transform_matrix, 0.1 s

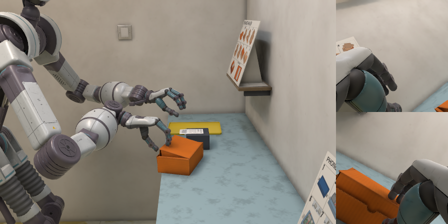R 616 -85 857, 47 -16 -87, 82 -30 50, 43, tips 21 28 153, 29 90 155, 6 92 155. L 704 134 951, 65 -45 -61, -50 35 -79, 27, tips 21 -34 153, 29 -81 155, 6 -82 155. Base. Camera 604 -1655 1388, 3 97 -24, 100 -4 -3
right matrix: 0.336 0.817 0.469 0.616 0.942 -0.297 -0.158 -0.085 0.010 0.495 -0.869 0.857; gripper: 0.043; thumb: 0.021 0.028 0.153; index: 0.029 0.090 0.155; middle: 0.006 0.092 0.155
left matrix: -0.572 -0.505 0.647 0.704 -0.821 0.350 -0.452 0.134 0.001 -0.789 -0.615 0.951; gripper: 0.027; thumb: 0.021 -0.034 0.153; index: 0.029 -0.081 0.155; middle: 0.006 -0.082 0.155
base: 0.000 0.000 0.000

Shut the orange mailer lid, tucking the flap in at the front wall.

right matrix: 0.336 0.817 0.468 0.606 0.942 -0.297 -0.158 -0.082 0.010 0.494 -0.870 0.846; gripper: 0.064; thumb: 0.021 0.017 0.153; index: 0.029 0.103 0.154; middle: 0.006 0.103 0.154
left matrix: -0.572 -0.502 0.648 0.704 -0.820 0.350 -0.452 0.134 0.000 -0.791 -0.612 0.951; gripper: 0.028
